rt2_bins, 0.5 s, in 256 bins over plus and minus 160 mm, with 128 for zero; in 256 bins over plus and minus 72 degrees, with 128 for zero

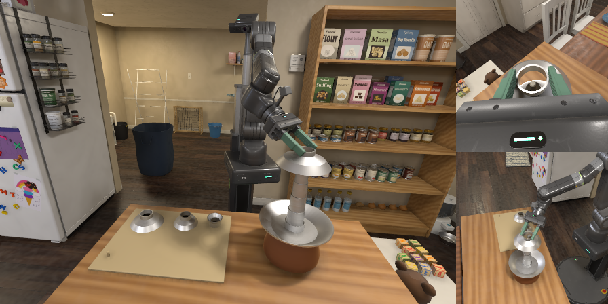R 618 -20 364, 72 47 -50, 54 -84 0, 53. Base. Camera 1148 -330 565, -92 16 -35, 16 99 3

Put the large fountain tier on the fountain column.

0 129 130 107 128 128 128 156 128 128 128
